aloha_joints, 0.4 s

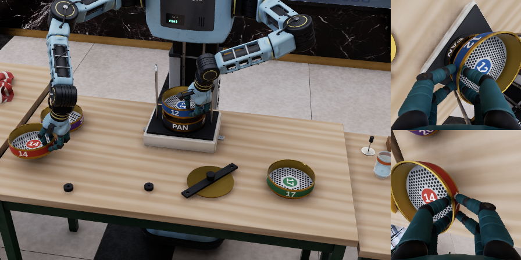R joints 89 39 -121 66 86 -73 -50, 547 -375 80, -5 -33 -94, 15 93 -34, 0, tips 18 -6 130, 19 7 130, -19 6 130, -19 -7 131. L joints 94 40 -111 114 -75 65 -72, 351 74 149, -26 -21 -94, -71 -62 33, 0, tips 18 7 130, 19 -6 130, -19 -6 130, -19 7 131. Torso joints 721. Base. Camera 1833 307 1145, -80 -12 -58, -17 98 3
[1.646, 0.691, -1.945, 1.986, -1.311, 1.129, -1.262, 0.00, 0.018, 0.007, 0.130, 0.019, -0.006, 0.130, -0.019, -0.006, 0.130, -0.019, 0.007, 0.131, 1.558, 0.674, -2.116, 1.160, 1.501, -1.271, -0.866, 0.00, 0.018, -0.006, 0.130, 0.019, 0.007, 0.130, -0.019, 0.006, 0.130, -0.019, -0.007, 0.131, 0.721, 0.000, 0.000, 0.000]

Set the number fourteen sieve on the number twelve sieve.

[1.639, 0.693, -1.949, 1.986, -1.318, 1.121, -1.265, 0.00, 0.019, -0.020, 0.112, 0.019, 0.031, 0.100, -0.020, 0.031, 0.101, -0.019, -0.034, 0.093, 1.560, 0.671, -2.117, 1.163, 1.498, -1.276, -0.861, 0.00, 0.018, 0.022, 0.111, 0.019, -0.031, 0.100, -0.019, -0.031, 0.099, -0.019, 0.033, 0.096, 0.721, 0.000, 0.000, 0.000]
